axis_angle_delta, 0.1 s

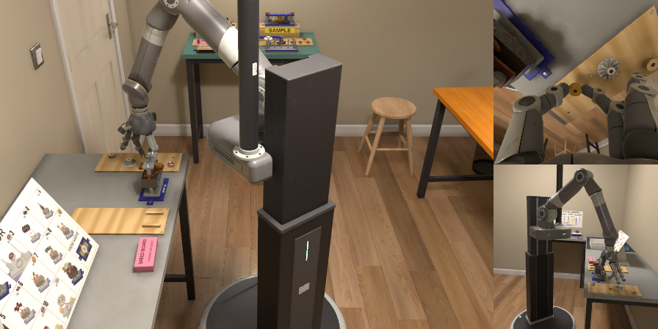R 523 234 898, 2 1 -100, 98 21 2, 20, tips 0 -23 176, 30 103 173, 0 20 178, -30 102 173. Base. Camera -1010 834 1863, 69 -49 -54, -58 -82 -1

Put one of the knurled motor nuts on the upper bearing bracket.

position: -3.0 0.4 4.1; rotation: 0.00 0.00 1.00 12.5; gripper: 0.5; thumb: 0.0 0.5 -0.1; index: 0.0 0.5 -0.4; middle: 0.0 -0.8 -0.3; ring: 0.0 -0.4 0.1
base: 0.0 0.0 0.0
